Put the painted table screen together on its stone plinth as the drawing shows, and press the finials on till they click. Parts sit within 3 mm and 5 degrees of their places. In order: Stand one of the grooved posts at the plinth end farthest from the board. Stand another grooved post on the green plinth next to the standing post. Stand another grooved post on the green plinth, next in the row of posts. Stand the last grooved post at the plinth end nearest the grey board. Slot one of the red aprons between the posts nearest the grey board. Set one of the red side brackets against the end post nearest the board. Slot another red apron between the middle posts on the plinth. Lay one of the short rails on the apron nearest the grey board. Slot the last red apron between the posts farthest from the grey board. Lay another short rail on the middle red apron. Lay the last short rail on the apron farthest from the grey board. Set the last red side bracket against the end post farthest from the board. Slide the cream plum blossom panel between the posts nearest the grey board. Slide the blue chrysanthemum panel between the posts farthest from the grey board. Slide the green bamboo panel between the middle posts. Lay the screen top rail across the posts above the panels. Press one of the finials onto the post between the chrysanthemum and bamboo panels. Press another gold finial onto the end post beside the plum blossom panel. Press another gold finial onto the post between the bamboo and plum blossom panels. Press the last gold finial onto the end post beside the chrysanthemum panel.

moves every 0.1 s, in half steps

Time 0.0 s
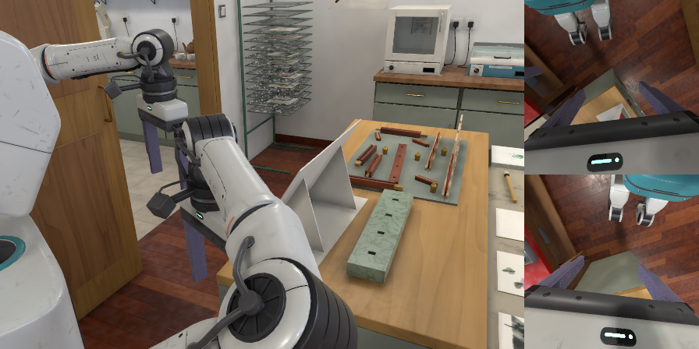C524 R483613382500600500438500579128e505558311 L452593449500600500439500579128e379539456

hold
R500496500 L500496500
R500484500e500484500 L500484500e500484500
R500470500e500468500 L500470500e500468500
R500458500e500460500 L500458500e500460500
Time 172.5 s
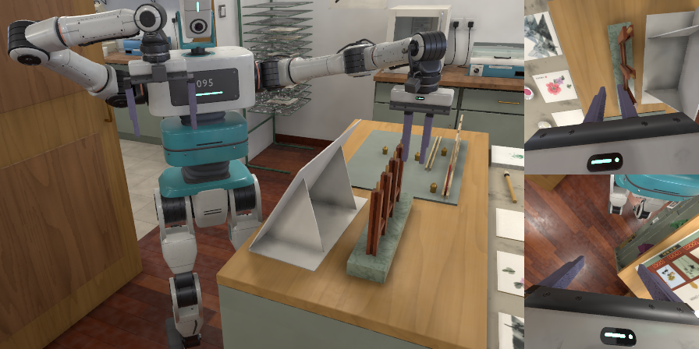C524 R439584504500600500596500529128e365529508 L593603490502600504410500544028e570554557

L580534562504500496500
L578534566504500496500
L574534568504500498500
L569534571504500498500
L567534575504500496500
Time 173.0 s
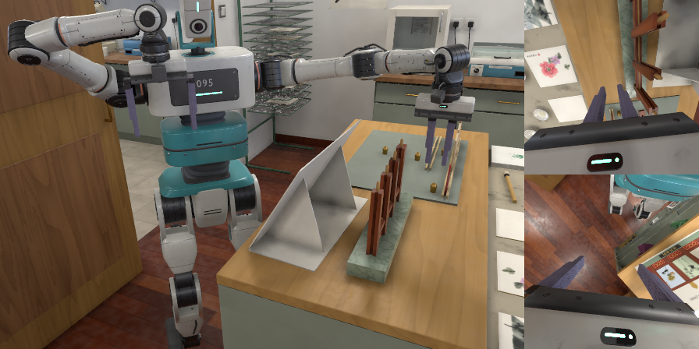C524 R439584504500600500596500529128e365529508 L614613509503600508410500544028e578559570

L565534577504500496500
L562534581504500498500
L558534582504500498500
L556534584504500496500
L554532586504500496500
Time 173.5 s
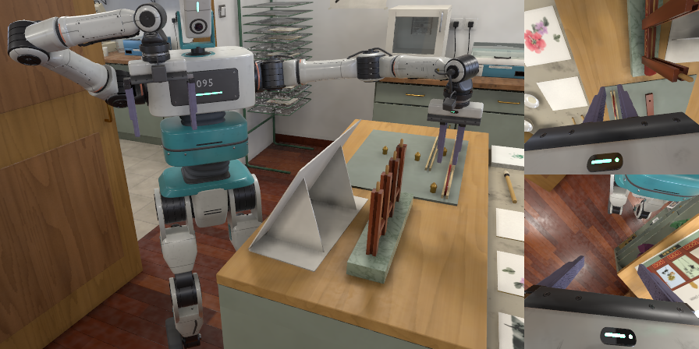C524 R439584504500600500596500529128e365529508 L630622531506599511410500544028e584564585

L552532586504500498500
L550532587506500499500
L546530587506500497500
L535524570
L525518551
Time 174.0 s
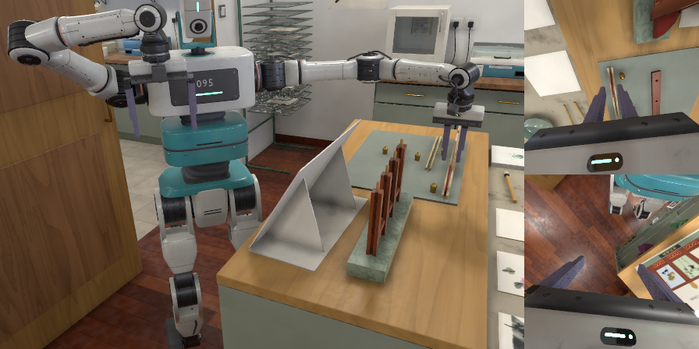C524 R439584504500600500596500529128e365529508 L643630554508599515410500544028e586567598

L515512532
L508506519
L503502508
L502502504
hold
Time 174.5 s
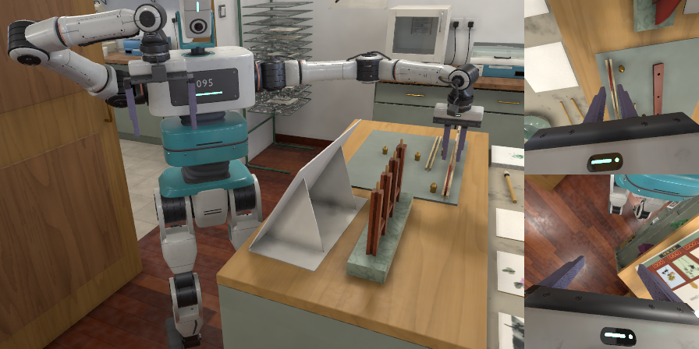C524 R439584504500600500596500529128e365529508 L645632559508598515410500544028e586568601

hold
hold
L500526496
L499554492502502500500
L499562492
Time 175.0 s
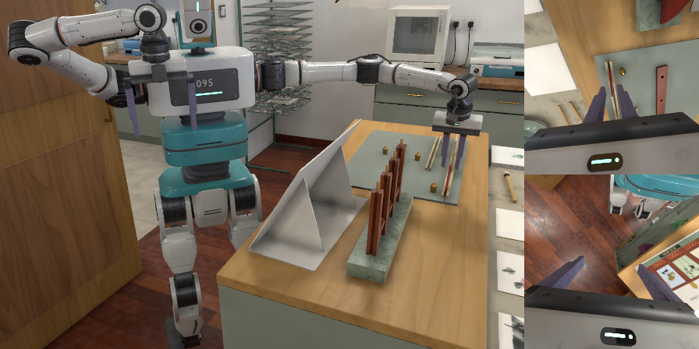C524 R439584504500600500596500529128e365529508 L645640558508598516411500545028e586570600

L498556496500500500472
L500536500
L500514500498500500500
L500504500
hold
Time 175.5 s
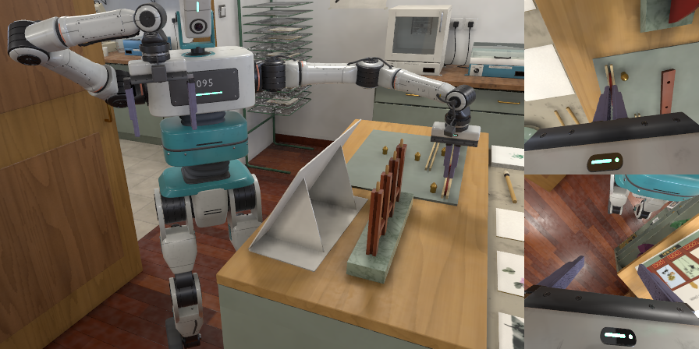C524 R439584504500600500596500529128e365529508 L645647558508598516411500545005e586572599

hold
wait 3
Re500500500 L500472500e500486500
L500444500
L500440500
L500452500
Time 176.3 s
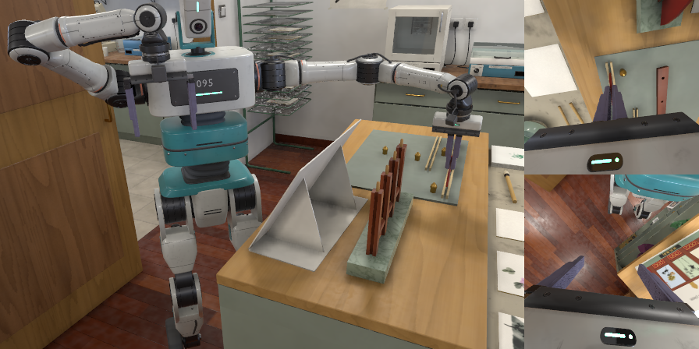C524 R439584504500600500596500529128e365529508 L645637558508598515411500545005e586569600

L500474500
hold
L500500500
hold
B500500499
B500500492
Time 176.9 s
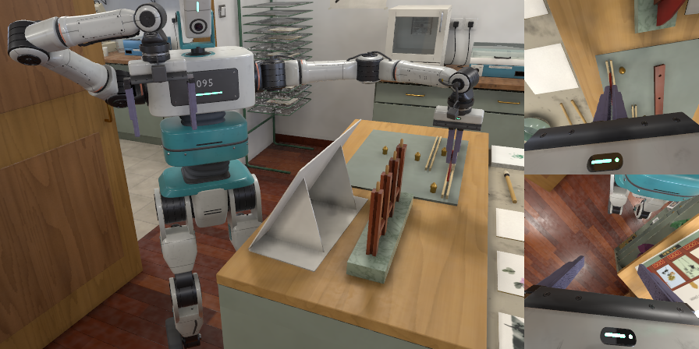C524 R439584504500600500596500529128e365529508 L645634558508598516411500545005e586568600

B500500479
R498500500 L498500498 B500500464
L498498496 B500500451
L498498496 B500500441
R498500500 B500500434
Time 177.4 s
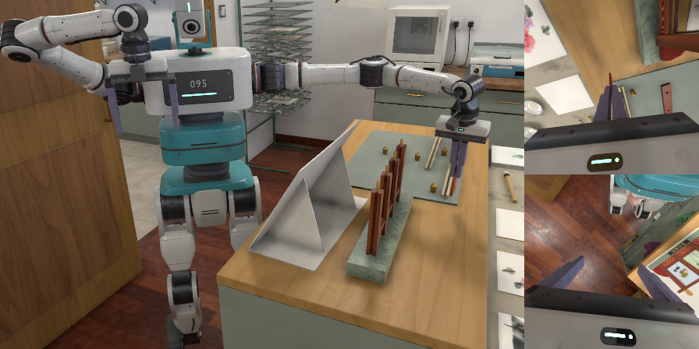C524 R425584506500600500599500514128e353529521 L637634528510598514418500558005e585568579

B500500430
L500500500 B500500430
B500500433
B500500440
B500500450
